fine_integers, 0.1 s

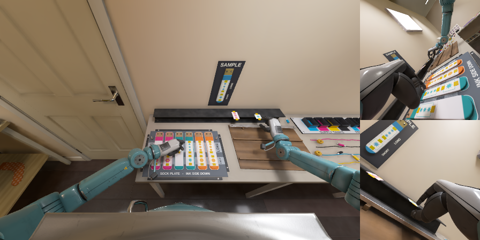R 566 -495 64, 76 0 -64, 64 -13 76, 9, tips 15 29 125, 15 64 126, 7 44 75. L 392 -9 65, 29 -51 -81, -40 70 -59, 0, tips 21 -44 80, 17 -47 124, 6 -43 75. Base. Head 0 50. Camera 111 0 628, 64 0 -77, 0 -100 0
56585,-49482,6440,18247,16052,8444,932,1510,2943,12494,1543,6388,12571,656,4360,7463,39172,-933,6534,-7359,27463,-8959,0,2148,-4442,8014,1732,-4702,12427,592,-4344,7467,0,0,0,13,8724

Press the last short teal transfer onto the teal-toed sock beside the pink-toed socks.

56729,-49485,6448,18247,16051,8442,917,1527,2937,12492,1540,6376,12575,654,4354,7465,39159,-959,6525,-7360,27462,-8958,0,2144,-4454,8021,1699,-4662,12409,590,-4352,7466,1,-18,-1,1,8711
